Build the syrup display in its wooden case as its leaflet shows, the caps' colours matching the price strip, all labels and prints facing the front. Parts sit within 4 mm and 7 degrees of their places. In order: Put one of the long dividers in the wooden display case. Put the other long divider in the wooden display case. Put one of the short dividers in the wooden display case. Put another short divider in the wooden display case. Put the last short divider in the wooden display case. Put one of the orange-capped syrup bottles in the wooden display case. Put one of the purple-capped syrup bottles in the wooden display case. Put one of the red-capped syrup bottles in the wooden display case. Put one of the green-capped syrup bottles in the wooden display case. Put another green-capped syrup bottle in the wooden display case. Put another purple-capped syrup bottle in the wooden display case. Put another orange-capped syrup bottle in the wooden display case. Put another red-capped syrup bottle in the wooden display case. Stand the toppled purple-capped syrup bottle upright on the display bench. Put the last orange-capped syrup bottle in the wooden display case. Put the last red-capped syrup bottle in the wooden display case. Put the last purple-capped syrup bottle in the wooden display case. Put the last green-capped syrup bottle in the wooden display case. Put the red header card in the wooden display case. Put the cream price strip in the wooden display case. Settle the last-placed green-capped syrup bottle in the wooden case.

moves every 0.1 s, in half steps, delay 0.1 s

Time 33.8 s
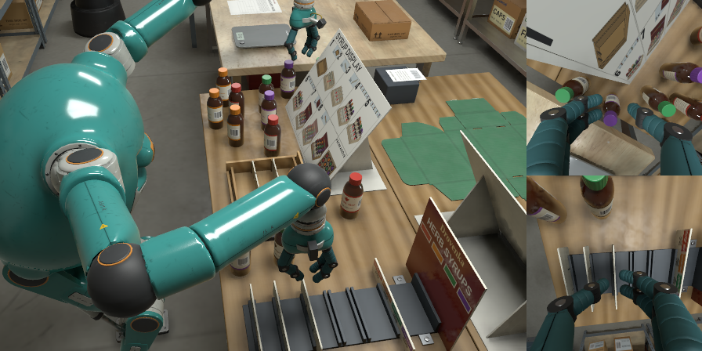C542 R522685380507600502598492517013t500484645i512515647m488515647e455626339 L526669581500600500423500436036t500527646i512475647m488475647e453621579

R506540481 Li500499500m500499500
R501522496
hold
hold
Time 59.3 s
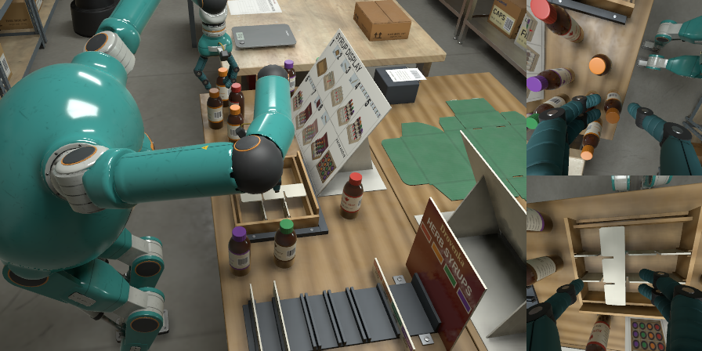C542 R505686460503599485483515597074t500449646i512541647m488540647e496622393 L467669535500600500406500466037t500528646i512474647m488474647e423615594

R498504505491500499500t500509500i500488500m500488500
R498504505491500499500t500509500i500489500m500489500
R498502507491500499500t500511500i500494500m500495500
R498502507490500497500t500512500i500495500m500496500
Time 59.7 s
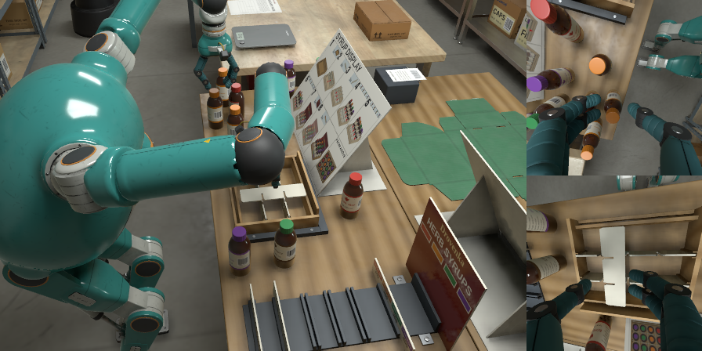C542 R505687460503598479483521596049t500461646i512527647m488526647e497622398 L467669535500600500406500466037t500528646i512474647m488474647e423615594

R499504504490500497500t500512500
R499504504491500499500t500502499i500496499m500496499
R499504504491500499500t500504499i500495499m500495499
R498504507490500497500t500502500i500499500m500499500
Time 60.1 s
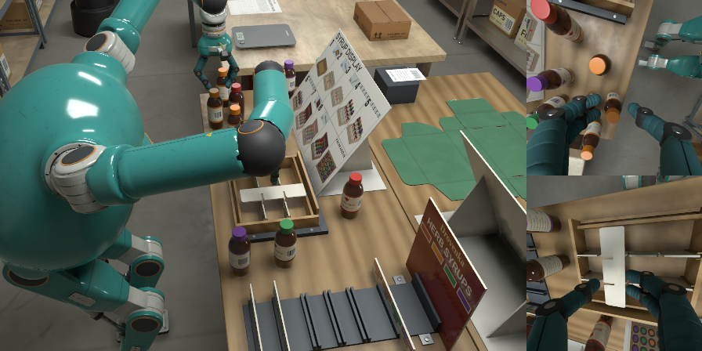C542 R505687461505596472483528594035t500471645i512523646m488523646e497622403 L467669535500600500406500466037t500528646i512474647m488474647e423615594

R498504507490500497500t500506500i500498500m500498500
R498506505491500499500t500502500i500503500m500503500
R499506504491500499500t500501500m500502500
R499506504491500499500
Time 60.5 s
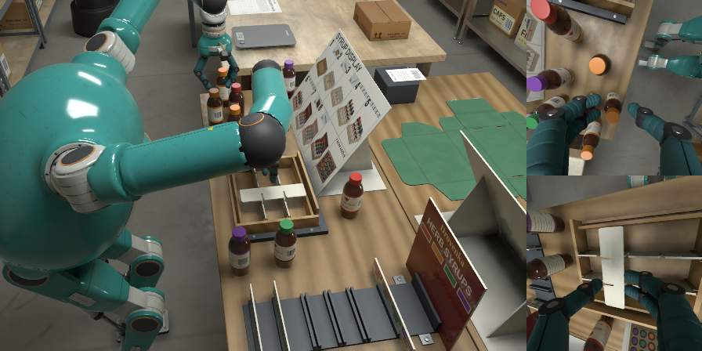C542 R505688462506594466484535592030t500475645i512522646m488522646e497622408 L467669535500600500406500466037t500528646i512474647m488474647e423615594

R498506505490500497500
R498508505490500497500
R500508506491500499500e497496522
R500508506491500499500e495490527
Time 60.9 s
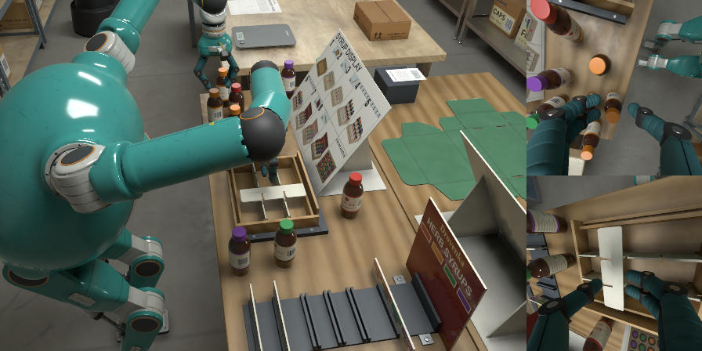C542 R504690463508591459484542590031t500475645i512524646m488523646e497622413 L467669535500600500406500466037t500528646i512474647m488474647e423615594

R498508507491500499500e495492527
R498508505491500499500e495494527
R499510503490500497500e494494525
R498508505490500497500e494494525
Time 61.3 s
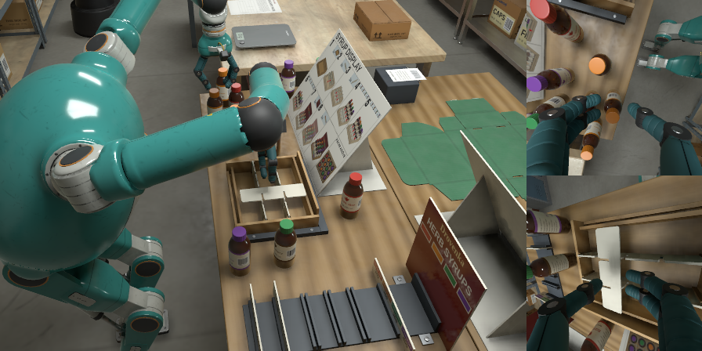C542 R504692464509587452485549586031t500475645i512524646m488523646e496620421 L467669535500600500406500466037t500528646i512474647m488474647e423615594

R498510507491500499500e495498523
R498510507491500499500e494498525
R498512505491498499500e494500525
R499506503
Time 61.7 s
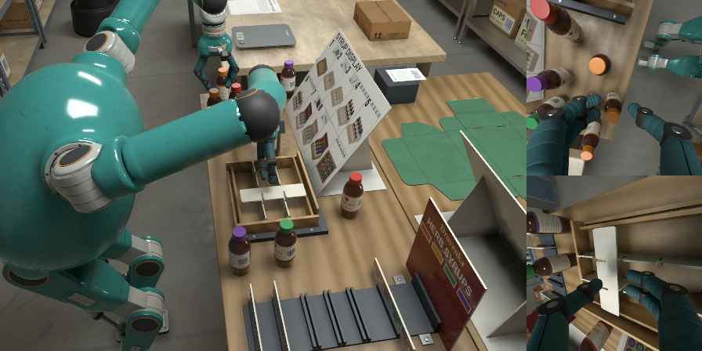C542 R504694466510584447485554583031t500475645i512524646m488523646e495620425 L467669535500600500406500466037t500528646i512474647m488474647e423615594

hold
hold
R502508499495502498500t500501500e496500514
R502516499489502498500t500505499i500497500m500497500e493502528
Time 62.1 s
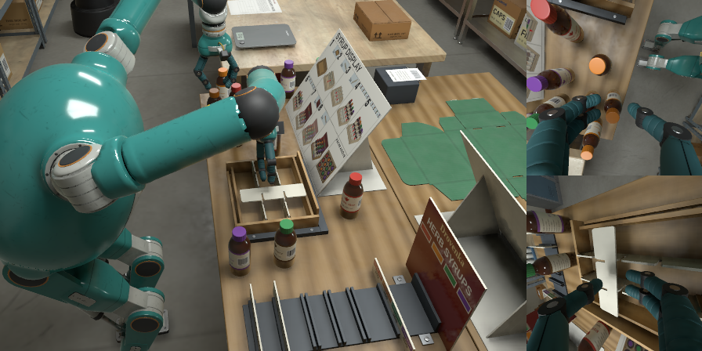C542 R504694466510583446485555582031t500475645i512524646m488523646e495620427 L467669535500600500406500466037t500528646i512474647m488474647e423615594

R502524499484500497500t500501500i500499500m500500501e492508537
R502526495484500497500t500505499i500496499m500496499e492508532
R502518482489500498500t500500501i500498500m500499500e498504511
R504508471t500503499i500497499m500497499e503498490
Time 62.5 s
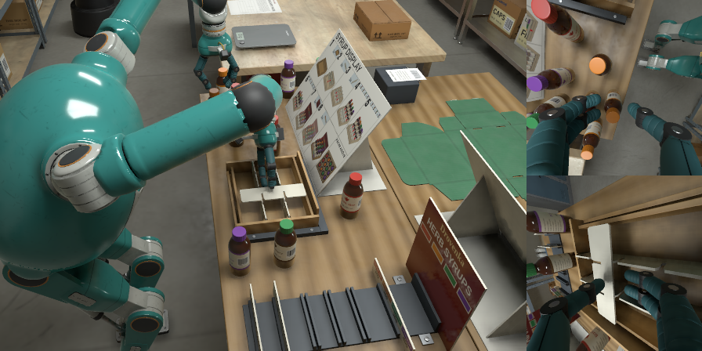C542 R504699465511577437487564576025t500479645i512522646m488521646e493621434 L467669535500600500406500465037t500528646i512474647m488474647e423615594

R506504468t500499501i500500501m500500501
R505500473t500503501i500498501m500497501
R505494483t500503501i500497501m500496501
R502490493t500505500i500495500m500495500
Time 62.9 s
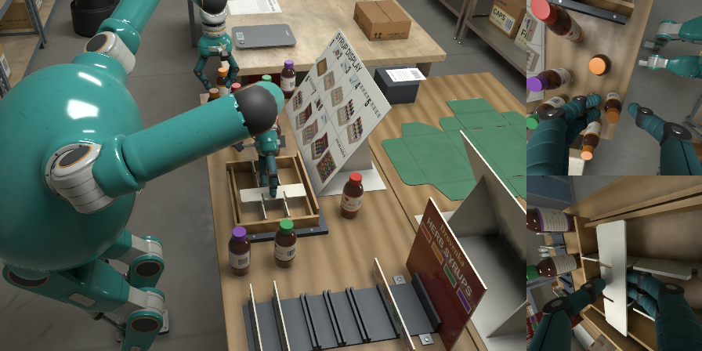C542 R505699458512576436487565575021t500481646i512519647m488518647e494620429 L467669535500600500406500466037t500528646i512474647m488474647e423615594

R499488498t500506500i500495500m500494500
R499488498t500505500i500495500m500494500
R499488498t500505500i500495500m500494500
R500490500t500505500i500495500m500494500
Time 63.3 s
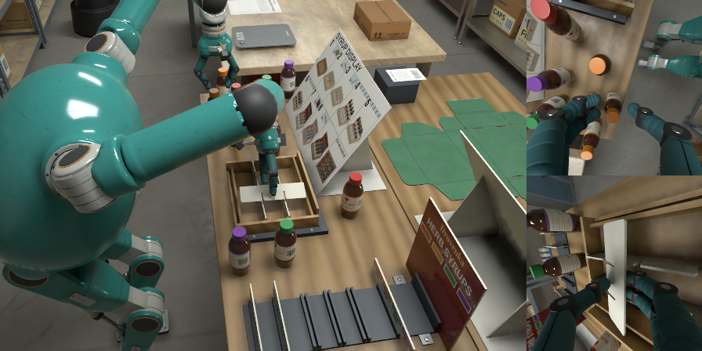C542 R505697458512576436487565575010t500487646i512514647m488513647e494619428 L467669535500600500406500466037t500528646i512474647m488474647e423615594

R502490499t500505500i500495500m500494500
R501490497t500505500i500495500m500494500
Rt500501500i500494500
Rt500503498i500497498m500497498
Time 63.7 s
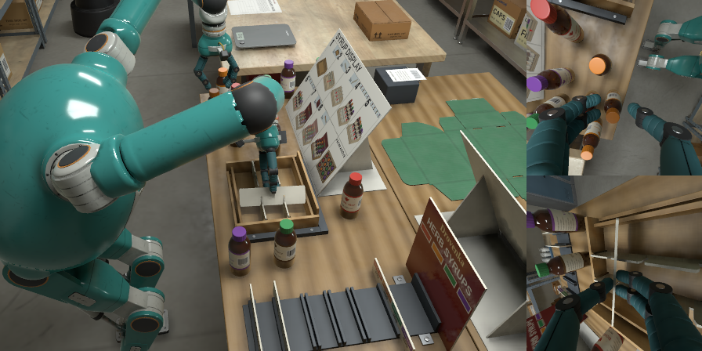C542 R506695457512576436487565575000t500491646i512510647m488508648e494618428 L467669535500600500406500466037t500528646i512474647m488474647e423615594

Rt500508496i500495497m500494496
Rt500513494i500493496m500491495
Rt500513494i500492496
Rm500490496
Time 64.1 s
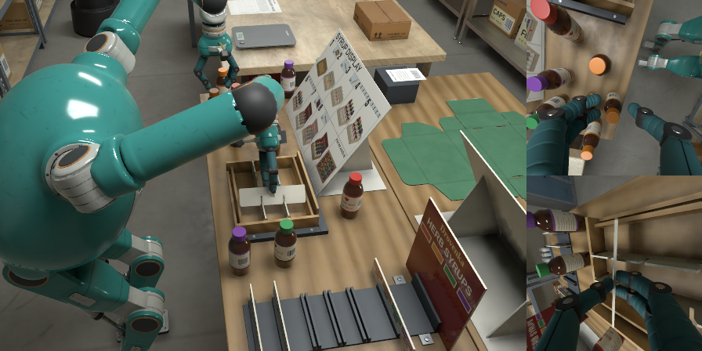C542 R505695457512576436487565575000t500492645i512509646m488507647e494618428 L467669535500600500406500466037t500528646i512474647m488474647e423615594

R501498502t500511495
R499488509e489480512
R497476516e481466519
R496474518509500501500e485468505
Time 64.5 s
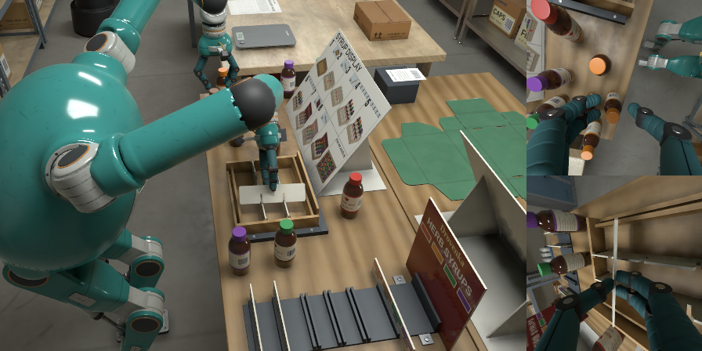C542 R505693458512576436487565575000t500492645i512509646m488507647e493616429 L467669535500600500406500466037t500528646i512474647m488474647e423615594

R496482518516498503500
R497486516522498503500
R497488516524500502500
R498488518526500501500
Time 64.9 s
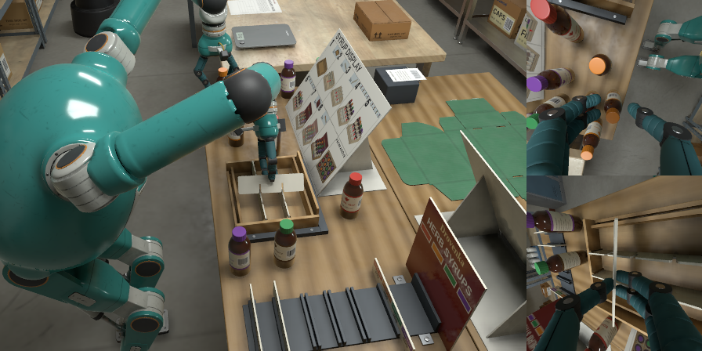C542 R505689463511585448485553584000t500492645i512509646m488507647e491611425 L467669535500600500406500466037t500528646i512474647m488474647e423615594

R496488518527498503500
R496490518525498504500
R497490516525498504500e507504461
R497492516524500502500
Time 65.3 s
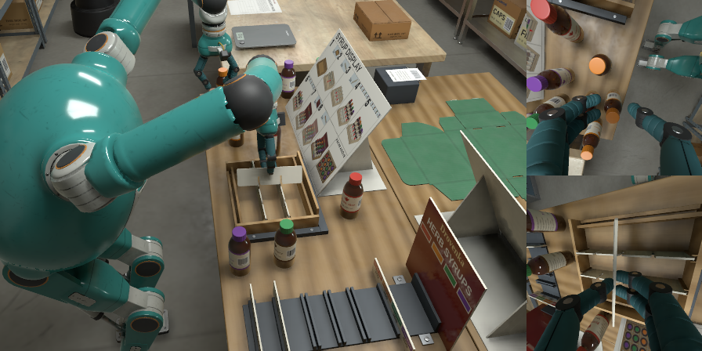C542 R504687467510592463483538591000t500492645i512509646m488507647e492609419 L467669535500600500406500466037t500528646i512474647m488474647e423615594

R499496515524500502500
R496502514520498503500
R496502514520498502500
R498502513520498502500
